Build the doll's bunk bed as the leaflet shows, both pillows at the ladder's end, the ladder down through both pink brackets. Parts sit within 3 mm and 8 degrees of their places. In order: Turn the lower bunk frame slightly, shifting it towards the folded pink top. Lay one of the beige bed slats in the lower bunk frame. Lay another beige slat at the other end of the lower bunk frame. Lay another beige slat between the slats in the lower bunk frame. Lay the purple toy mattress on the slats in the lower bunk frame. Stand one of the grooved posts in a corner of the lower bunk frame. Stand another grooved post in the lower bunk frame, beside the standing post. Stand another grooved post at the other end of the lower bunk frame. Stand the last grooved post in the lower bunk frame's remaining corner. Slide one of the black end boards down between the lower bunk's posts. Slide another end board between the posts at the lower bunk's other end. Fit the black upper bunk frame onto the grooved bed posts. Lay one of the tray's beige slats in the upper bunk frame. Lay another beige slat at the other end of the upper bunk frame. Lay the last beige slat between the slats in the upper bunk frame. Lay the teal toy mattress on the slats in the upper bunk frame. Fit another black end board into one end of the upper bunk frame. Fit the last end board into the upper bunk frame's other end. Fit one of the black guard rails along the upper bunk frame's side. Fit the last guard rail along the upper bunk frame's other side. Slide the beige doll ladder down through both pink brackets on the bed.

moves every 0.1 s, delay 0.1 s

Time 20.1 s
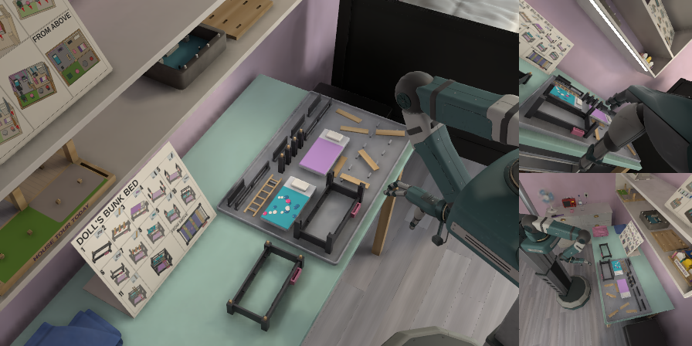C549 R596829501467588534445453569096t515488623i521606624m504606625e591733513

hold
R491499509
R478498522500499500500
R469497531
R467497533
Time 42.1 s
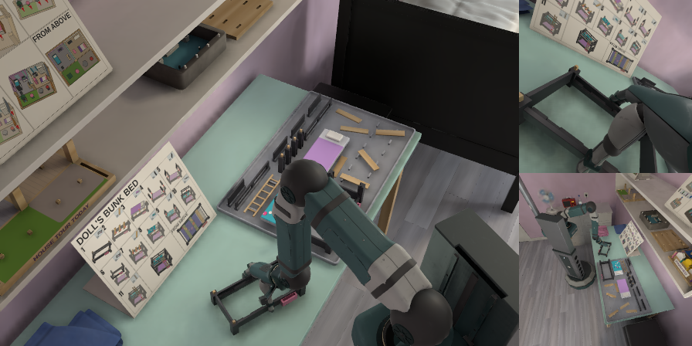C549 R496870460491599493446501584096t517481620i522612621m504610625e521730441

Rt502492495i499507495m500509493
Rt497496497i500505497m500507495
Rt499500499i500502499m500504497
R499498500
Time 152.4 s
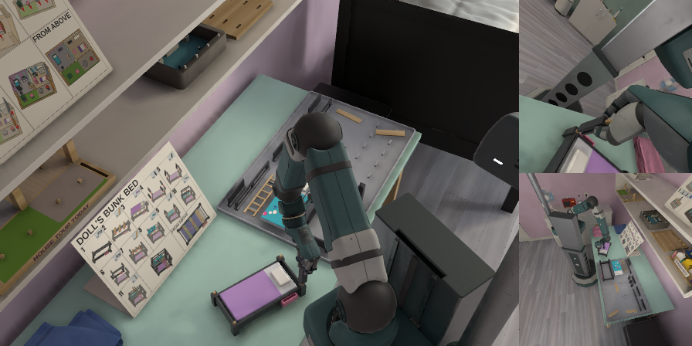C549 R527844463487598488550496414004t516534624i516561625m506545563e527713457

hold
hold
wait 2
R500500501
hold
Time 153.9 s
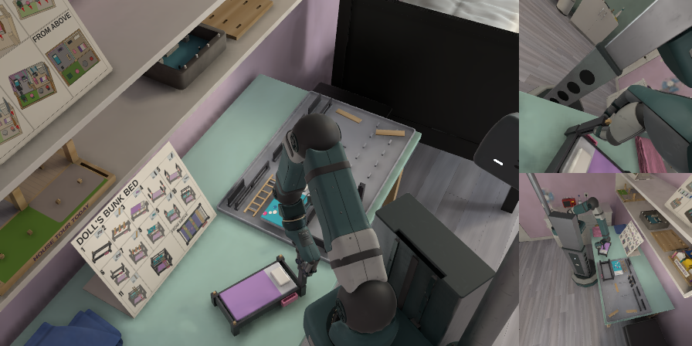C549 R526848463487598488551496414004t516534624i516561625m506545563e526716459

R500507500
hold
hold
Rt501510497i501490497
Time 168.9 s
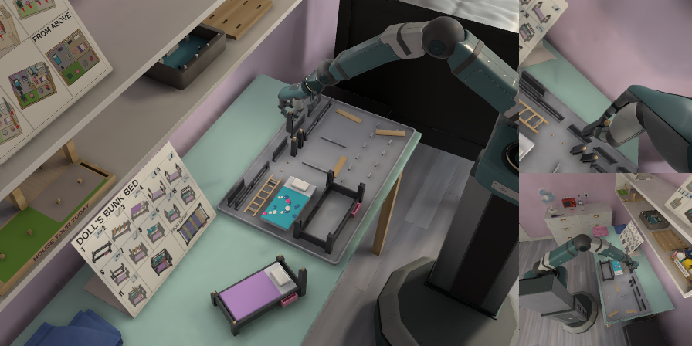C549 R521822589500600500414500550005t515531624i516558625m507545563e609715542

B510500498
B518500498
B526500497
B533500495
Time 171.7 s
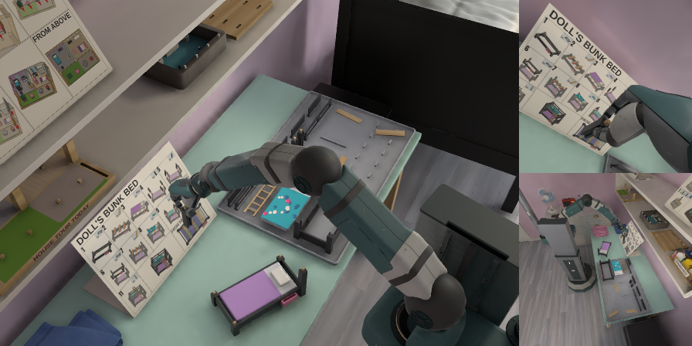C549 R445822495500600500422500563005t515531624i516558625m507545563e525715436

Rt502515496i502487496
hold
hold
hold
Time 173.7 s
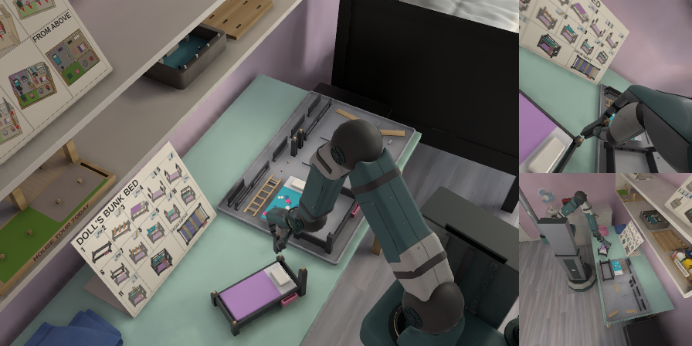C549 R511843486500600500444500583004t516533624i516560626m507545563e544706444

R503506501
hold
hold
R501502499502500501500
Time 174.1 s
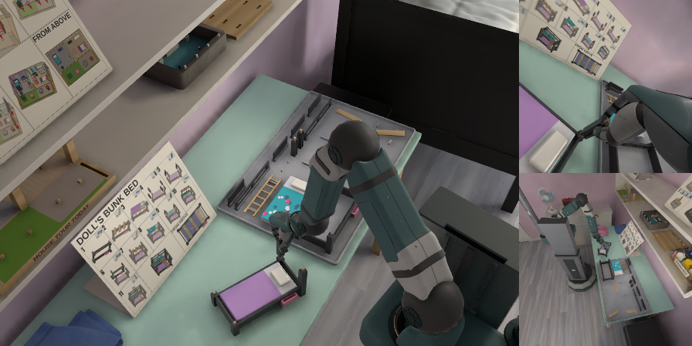C549 R512845486500600500444500583004t516533624i516560626m507545563e543707445

R502504498503499501500
R502505498
R500506500501500500500
R499506500
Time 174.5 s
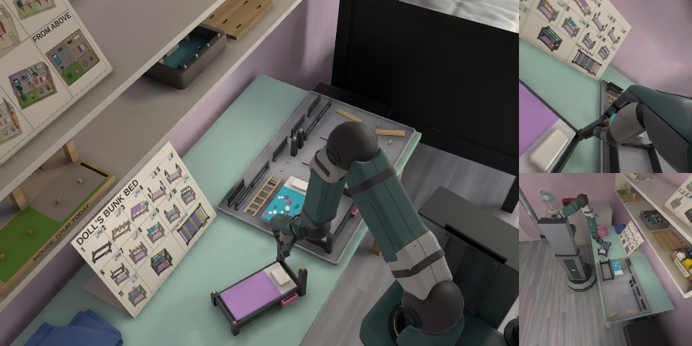C549 R512847485499600503443497582004t516533624i516560626m507545563e543709446

R500506500
R500508499500500500500
R500509500
hold
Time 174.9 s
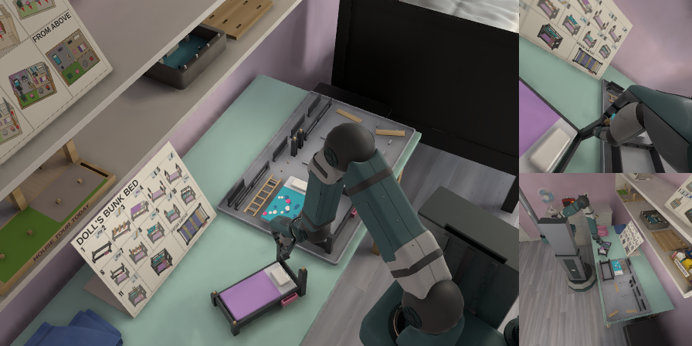C549 R512850486499600503443497582004t516533624i516560626m507545563e542711448

hold
hold
hold
Rt500507498i501492498
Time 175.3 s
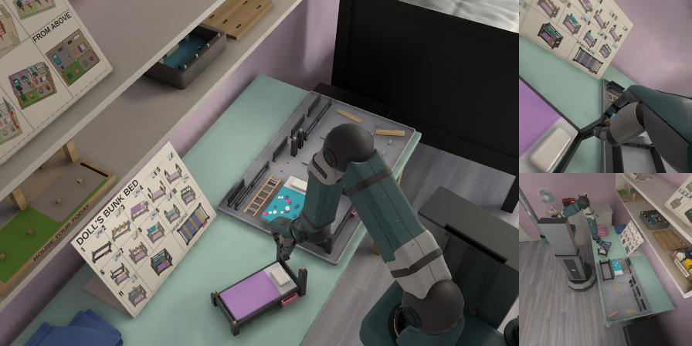C549 R512850486499600503443497582004t516533624i516560626m507545563e542712448

Rt500499500i500499500
Rt500498500i500502500
Rt500496500i499504500
Rt500492500i500509499m500500502
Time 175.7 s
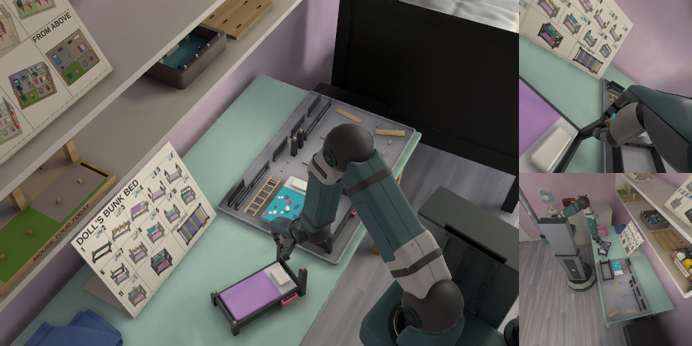C549 R512850485499600503443497582008t515530624i515562626m507545563e542712448

Rt500492500i500509499m500497504
Rt500496500i500505499m500499507
Ri500501500m500500506
R500494500m500500506
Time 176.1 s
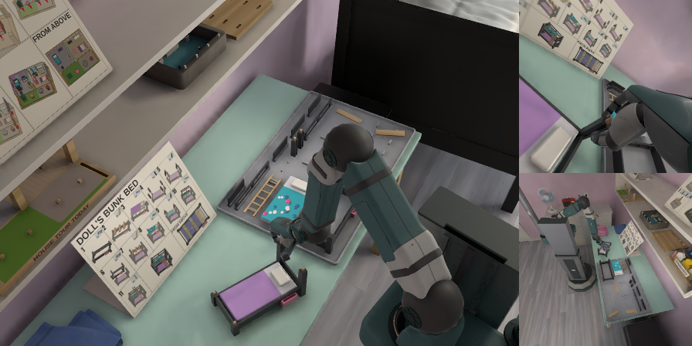C549 R512850485499600503443497582018t515524624i515570625m507543569e542712448

R500483500m500500502
R500471499m500500502
R500462499m500500502
R500467500
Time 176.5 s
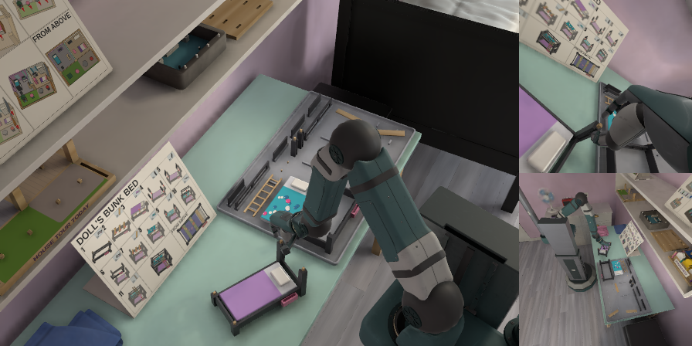C549 R512839485499600503443496582017t515524624i515569625m507543572e546702442

R500483500m499501502
hold
hold
hold
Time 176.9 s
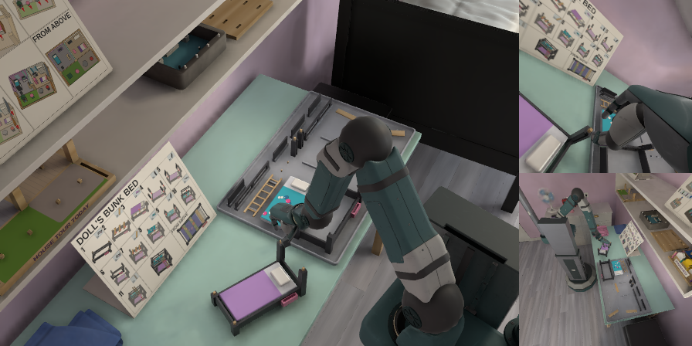C549 R512834485499600503443497582017t515524624i515569625m506544574e547699439

B497500500
B491500501
B485500502
B478500503
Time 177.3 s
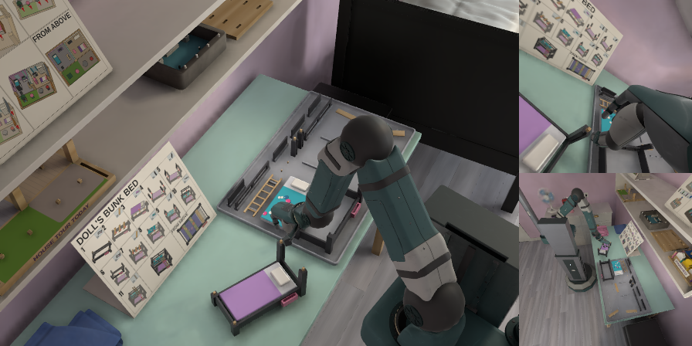C549 R514834488499600503443497582017t515524624i515569625m506544574e550699442

B472500504
B466500505
B461500506
B456500506
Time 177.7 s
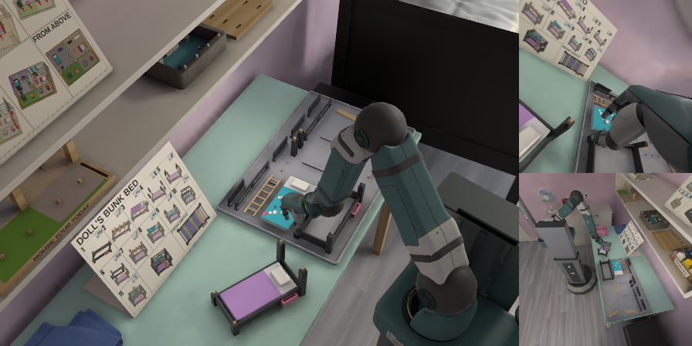C549 R522834497499600503442497581017t515524624i515569625m506544574e558699452

B451500506
B446500507
B441499508
B438499509
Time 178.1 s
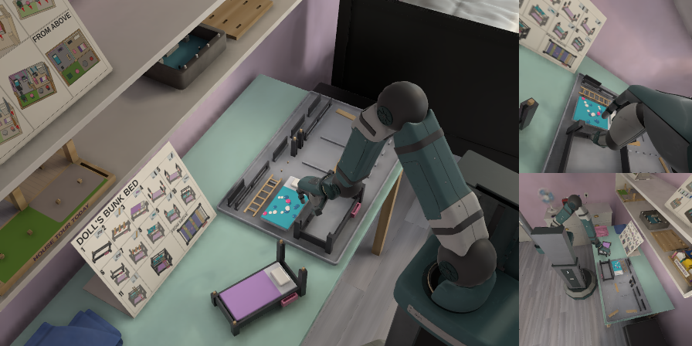C549 R535834513499600503440497580017t515524624i515569625m506544574e572699468

B435499507
B432500507
B430499508
B428499510
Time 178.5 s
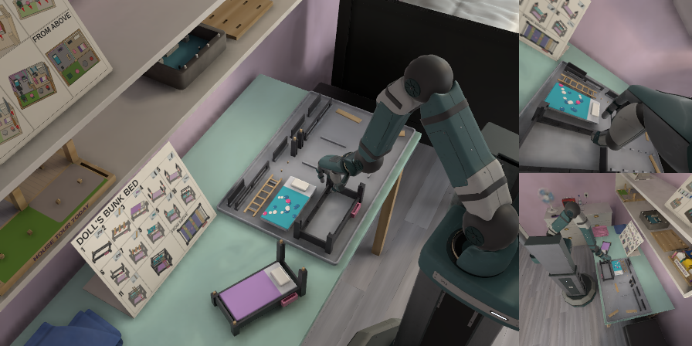C549 R552834534499600503438497579017t515524624i515569625m506544574e590699490

B427499509
B426500508
B426499509
B427499510
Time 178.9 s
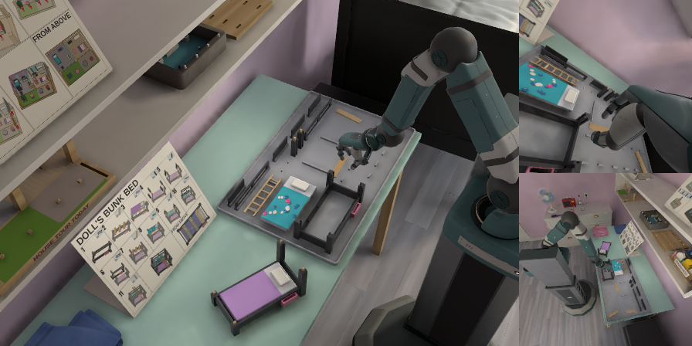C549 R569834557499600503436497577017t515524624i515569625m506544574e608699514

R500500500 B429499508
B430500507
B432500508
B435499509
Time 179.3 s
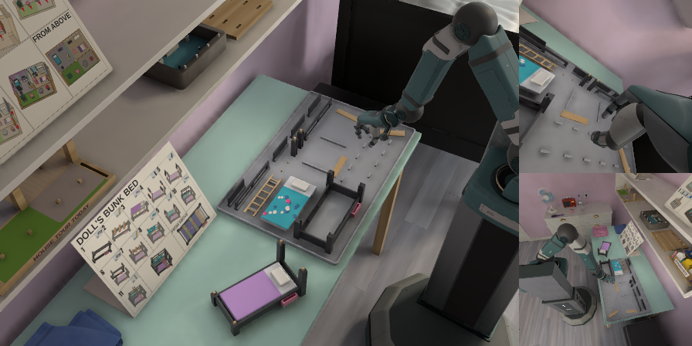C549 R585834580499600503434497575017t515524624i515569625m506544574e625699538

B438499509
B442500507
B447500505
B451500507
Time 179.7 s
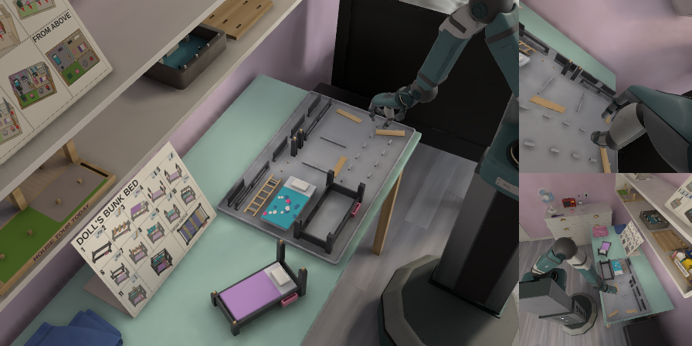C549 R597834599498600503433497574017t515524624i515569625m506544574e638699558

B456500507
B461500506
B467500504
B473500503
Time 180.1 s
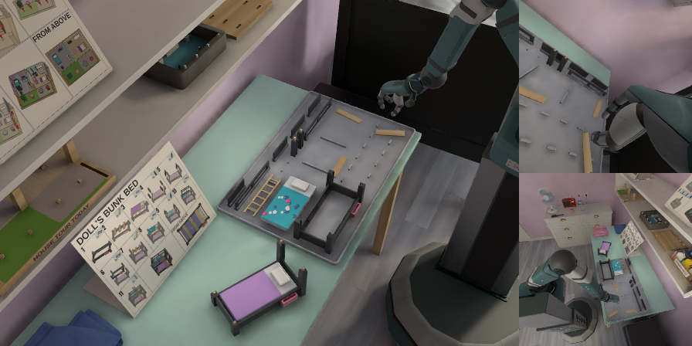C549 R605834612498600503431497573017t515524624i515569625m506544574e647699572

B479500503
B485500502
B492500501
hold
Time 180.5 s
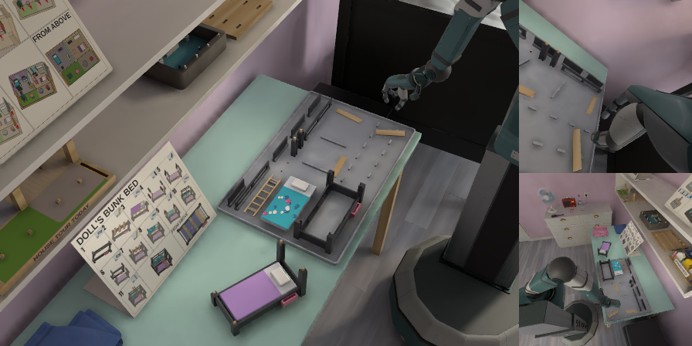C549 R609834617498600503431497572017t515524624i515569625m506544574e651699577

hold
hold
hold
R479502495499497500500t500499500i500501500
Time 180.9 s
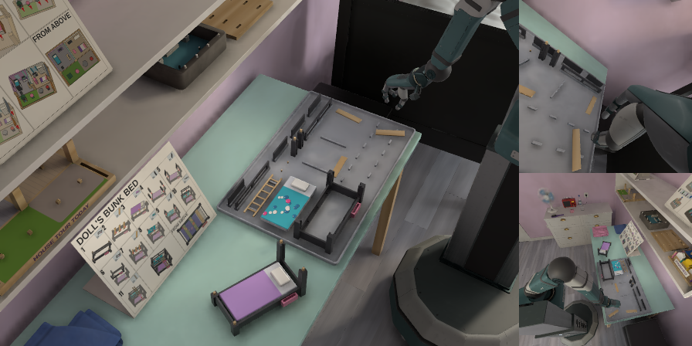C549 R609834617498600503431497572017t515524624i515569625m506544574e651699577

R456504490499493501500
R447506488498493501500
R448506487498493501500
R448505487498493501500
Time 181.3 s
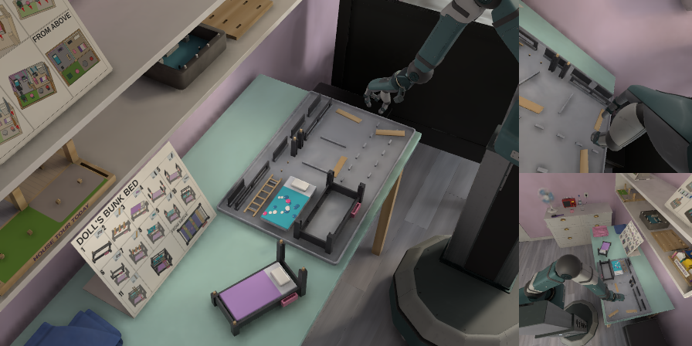C549 R588837613498600500424498565019t515523624i516570625m506544574e642704574

R447504486498494501500
R447505486498495502500
R447505487498495502500
R448505487498495501500
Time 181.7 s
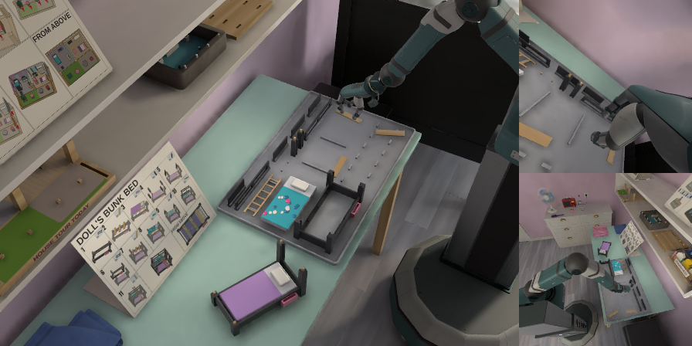C549 R566839608496600497419499559019t515523624i516570625m506544574e632712571

R448505486498496501500
R448505486498496501500
R448505487499496501500
R448505488499497502500
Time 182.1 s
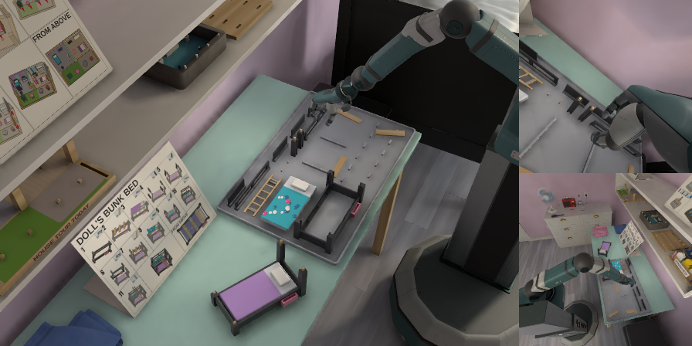C549 R543841603496600494415500553019t515523624i516570625m506544574e623723568

R451507488498498502500
R465516491
R480522495500499501500
R492516498
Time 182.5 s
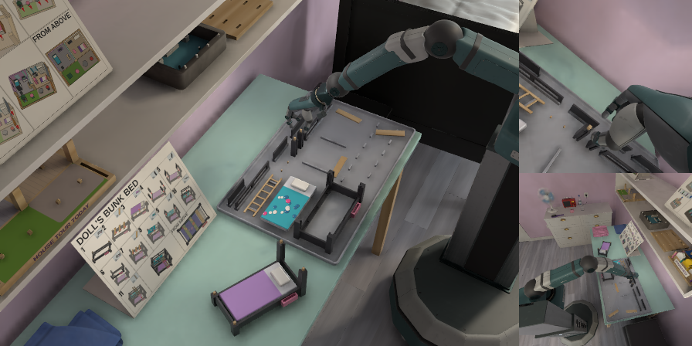C549 R527848599496600492414500551019t515523624i516570625m506544574e617737566

R498506499
hold
R501500500500500500500
hold
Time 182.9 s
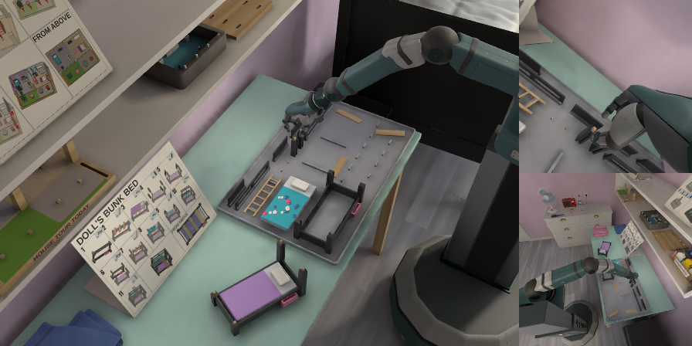C549 R527849599495600492414500551019t515523624i516570625m506544574e616738566

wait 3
R500509499
R500519499
R500520499
R500517500
